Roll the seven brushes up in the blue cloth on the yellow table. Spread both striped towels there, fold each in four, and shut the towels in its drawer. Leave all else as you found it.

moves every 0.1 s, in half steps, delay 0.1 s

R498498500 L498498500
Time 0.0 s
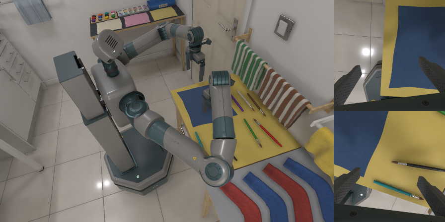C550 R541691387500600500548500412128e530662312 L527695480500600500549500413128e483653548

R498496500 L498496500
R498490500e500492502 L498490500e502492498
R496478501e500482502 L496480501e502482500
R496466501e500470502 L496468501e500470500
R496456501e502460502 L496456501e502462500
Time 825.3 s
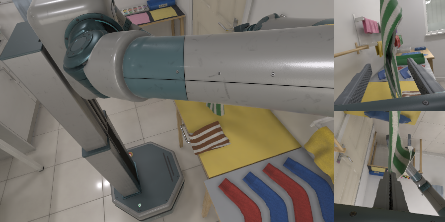C550 R544602413476557579404500471003e555531281 L531655439553490416415502447080e421628521

L499522483e484556435
R498496499
L499504496496498499500
hold
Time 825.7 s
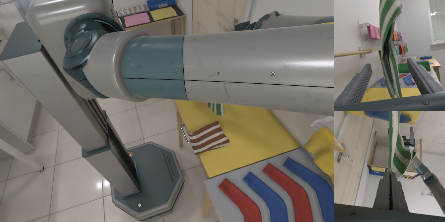C550 R544601413476557579404500471003e555530281 L531659436555480419417501443080e418638510

hold
L498498499
hold
hold
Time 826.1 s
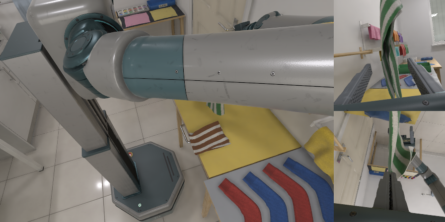C550 R544601413476557579404500471003e555530281 L531659436556479420418500443080e418639509

hold
L498498501
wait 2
L498498499
L502496492
L510494482e509514484
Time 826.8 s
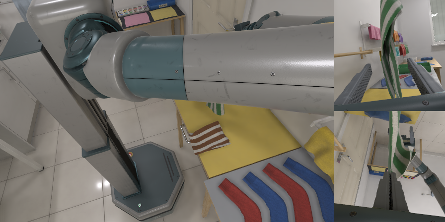C550 R544601413476557579404500471003e555530281 L531659436556479420418500443080e418639509

L519490466500502500500e513524471
L527486454e519532458
L532484441500504500500e526536449
L537482434e531540440
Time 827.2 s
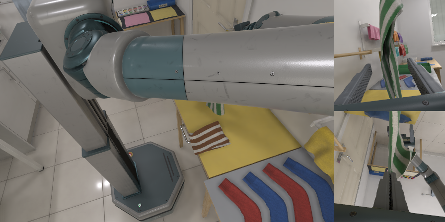C550 R544601413476557579404500471003e555530281 L534658433555479419417500444080e419642506

L540480429500504500500e535544433
L543480427500504500500e536544427
L542480429502504501500e539538432
L539480432e543528446
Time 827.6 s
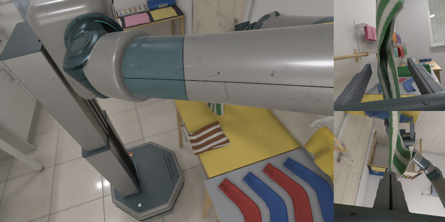C550 R544601413476557579404500471003e555530281 L540656422553479418416500445080e424648496

L535482440502502501500e544518463
L530484449500502500500e541510475
L522490463500502500500
L513494479
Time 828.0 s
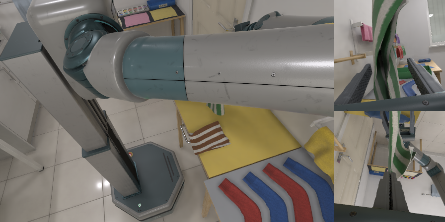C550 R544601413476557579404500471003e555530281 L546653412552479417415500447080e430652489

L503496489
hold
L496498499500500500487
L498498499
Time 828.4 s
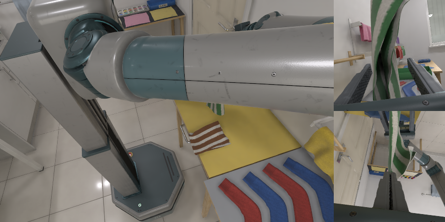C550 R544601413476557579404500471003e555530281 L548653409551479417415500447080e432652488

hold
hold
L498498499500500500486
hold
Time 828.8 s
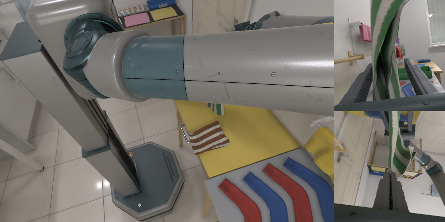C550 R544601413476557579404500471003e555530281 L548653409551479417415500447067e432652488

hold
hold
L498498501500500500487
hold
hold
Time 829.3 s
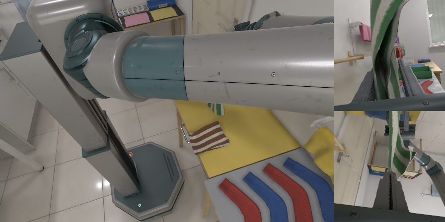C550 R544601413476557579404500471003e555530281 L548653409551480417415500447040e432652488

hold
L498498499500500500487
hold
hold
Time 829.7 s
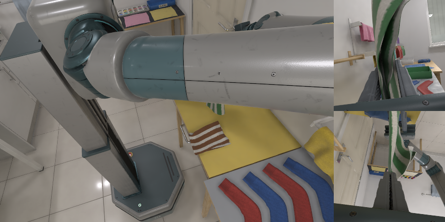C550 R544601413476557579404500471003e555530281 L548653409551480417415500447027e432652488

hold
hold
hold
hold
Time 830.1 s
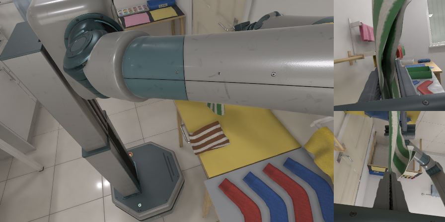C550 R544601413476557579404500471003e555530281 L548653409551480417415500447027e432652488

hold
hold
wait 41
L498498501501500498490
L498498501501500498490
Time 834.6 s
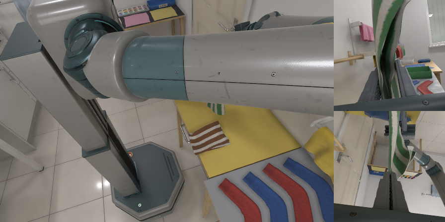C550 R544601413476557579404500471003e555530281 L548653409551480417415500447027e432652488

L498498501500500500490
L496498499500500500496
hold
hold
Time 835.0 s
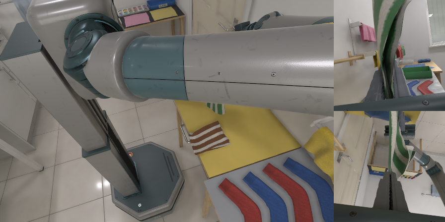C550 R544601413476557579404500471003e555530281 L548653409551480417415500447013e432652488

L498498501500500500493
L498498501500500500493
hold
hold
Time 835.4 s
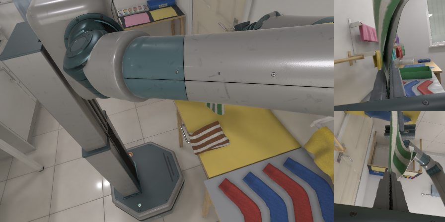C550 R544601413476557579404500471003e555530281 L548653409551480417415500447004e432652488

hold
hold
hold
hold
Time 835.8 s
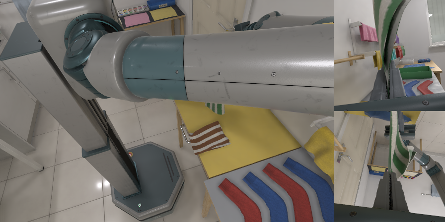C550 R544601413476557579404500471003e555530281 L548653409551480417415500447004e432652488

hold
hold
hold
hold
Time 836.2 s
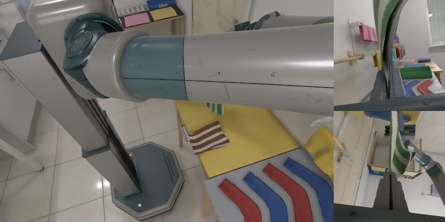C550 R544601413476557579404500471003e555530281 L548653409551480417415500447004e432652488

hold
hold
hold
L498498499
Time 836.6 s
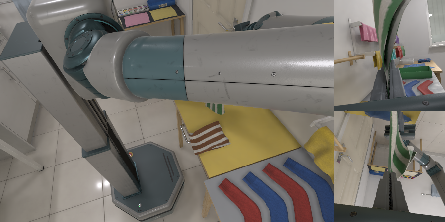C550 R544601413476557579404500471003e555530281 L548653409551480417415500447004e432652488

hold
hold
hold
hold
hold
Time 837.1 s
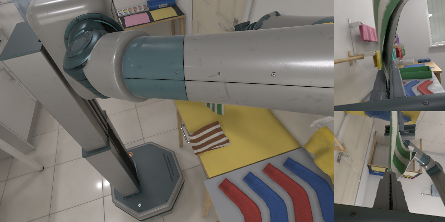C550 R544601413476557579404500471003e555530281 L548653409551480417415500447004e432652488

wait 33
L498500501
hold
hold
hold
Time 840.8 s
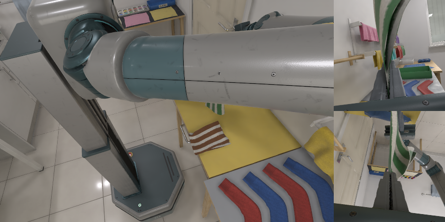C550 R544601413476557579404500471003e555530281 L548653409551480417415500447004e432652488

hold
hold
hold
hold
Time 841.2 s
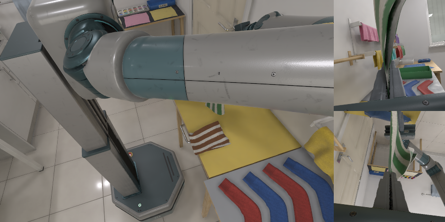C550 R544601413476557579404500471003e555530281 L548653409551480417415500447004e432652488

hold
hold
hold
hold
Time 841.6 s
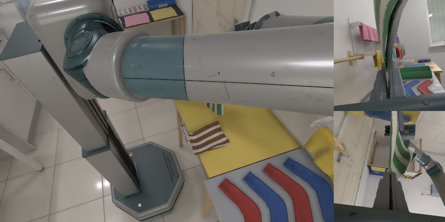C550 R544601413476557579404500471003e555530281 L548653409551480417415500447004e432652488

hold
hold
hold
hold
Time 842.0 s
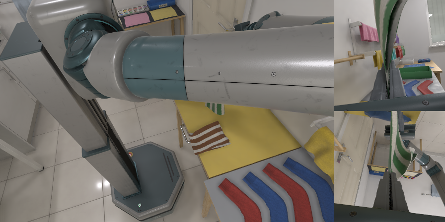C550 R544601413476557579404500471003e555530281 L548653409551480417415500447004e432652488

hold
hold
R495500496501498498500 L502498501
R492500491502496494500 L503500503500502500500
R489502486503492489500 L507500504502504501500
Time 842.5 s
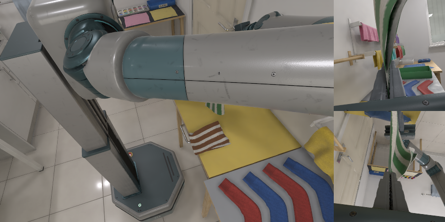C550 R544601413476557579404500471003e555530281 L548653409551480417415500447004e432652488

R488504484504490487500 L509500505504504501500
R486506483505488485500 L511502505504504501500
R484508483505488483500 L513502506504504501500
R483510480506486481500 L515504507504506501500
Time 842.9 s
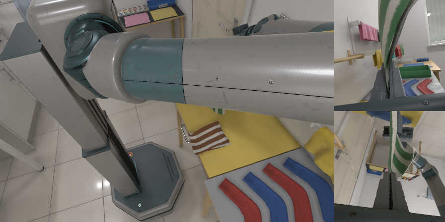C550 R543602410476557579406507467003e554532279 L549653410550481415414500449004e435651489

R481514480506486479500 L515502507506506502500
R480516477505484476500 L517502507506506502500
R482520478505482476500 L517504507506506502500
R480522477506482475500 L519502508506506502500
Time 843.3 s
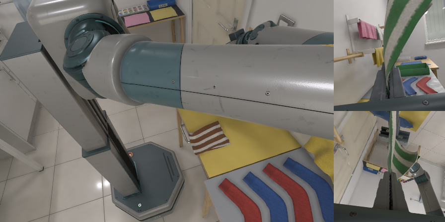C550 R541605407477557579411520459003e552535274 L552654411547484413412501452004e440650491

R479524479508480475500 L520502510507508504500
R479528479508480473500 L520504510507508504500
R481530480508480473500 L520504510507508504500
R480534482509480471500 L520504508508508502500e543482517
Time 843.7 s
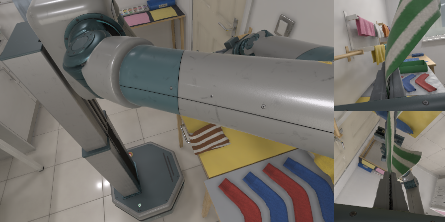C550 R538608404476557579418532452003e551538272 L555654413544487411411501455004e444648492

R480536483509478471500 L522504511508508502500e543480515
R481540486507478469500 L522502511508508502500e544480513
R483540488507478471500 L522504511507508504500e543480511
R483544488507480471500 L522504511506508502500e543482509
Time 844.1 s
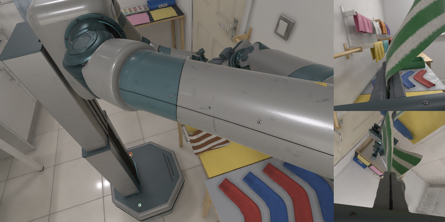C550 R536614401476557579430546446003e550543269 L559655414541491409409501459004e450645495

R484544491509480471500 L520504510506508502500e542482506
R485546493509480471500 L520502508506508502500
R487546496508480473500 L520502508508506502500
R490544497508480473500 L520502508508506502500
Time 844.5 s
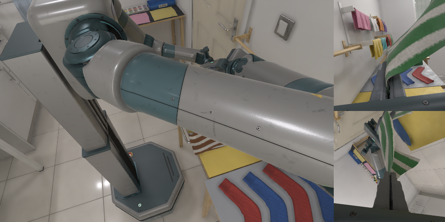C550 R534621399477557579444558441003e550548269 L563656415537494407407501463004e456643496

R490544499506482475500 L520504510508506502500
R494542500506482475500 L518504510505506504500
R493542502505484476500 L517504507505506504500
R494540505507484477500 L515502507506506502500
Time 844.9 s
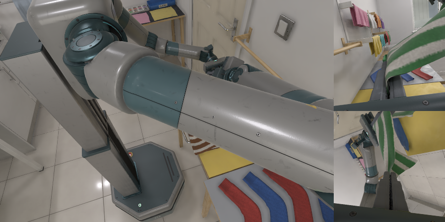C550 R533629399476557578461568438003e551554269 L566657417533499406406501467004e463640497

R494538505506486479500e508528515 L513500506506506502500
R494536505506486481500e508526515 L513500506504506501500
R496532505505488483500e508522515 L511502505504504501500
R498528506505490485500e505524510 L511500505504504501500
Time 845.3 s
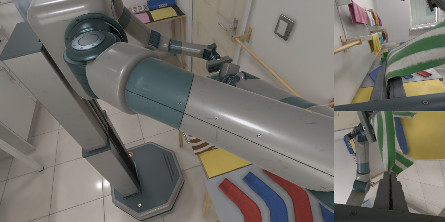C550 R533635399476557579474574438003e552558271 L569658418530501405405500470004e467638497

R498524506504490487500 L509500505
R496516505 L505500504
L501500502502502501500
hold
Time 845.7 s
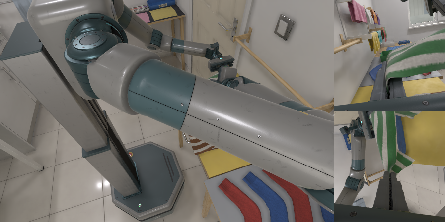C550 R533639400476557579481577439003e552561272 L571658418529503404404500471004e469637497

R496500501 L498498501
hold
hold
hold
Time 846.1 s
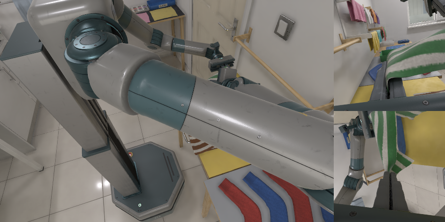C550 R533639400476557579482577439003e552561272 L571658419529503404404500471004e469637497

hold
hold
hold
R496498501501500498515
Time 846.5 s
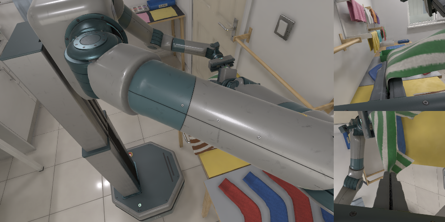C550 R533639400476557579482577439003e552561272 L571658419529503404404500471004e469637497

R496498501501500498511
hold
hold
R495498503500500500513
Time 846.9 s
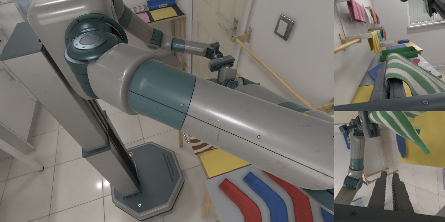C550 R533639400477557579483577439014e552561272 L571658419529503404404500471004e469637497

hold
hold
hold
hold
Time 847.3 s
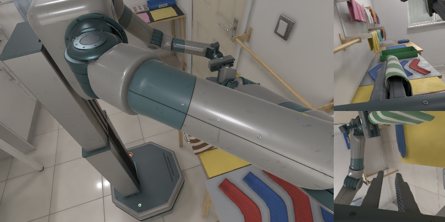C550 R533639400476557579482577439027e552561272 L571658419529503404404500471004e469637497

R497496497
R500494494
R501490490499498498504
R502488488
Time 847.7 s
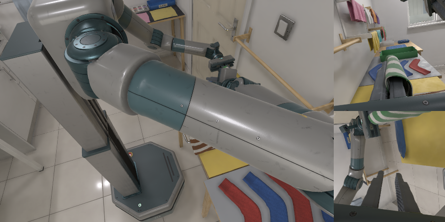C550 R533639400476557579483577439027e552561271 L571658419529503404404500471004e469637497

R504488487500492492500
R508488488502486488500
R512488487501480482500
R516488488500478479500
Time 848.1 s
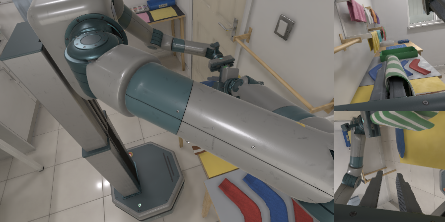C550 R534637397475558578489578438031e550562268 L571658419529503404404500471004e469637497

R518488489501476475500
R520488489501474475505
R524490490502472473500
R526492491502470473500
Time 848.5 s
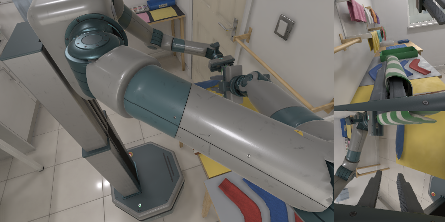C550 R538636395473561575507579439036e549564266 L571658419529503404404500471004e469637497

R527494494502468471500
R531494495501468469500
R532496497501468469500
R534496500501466469500
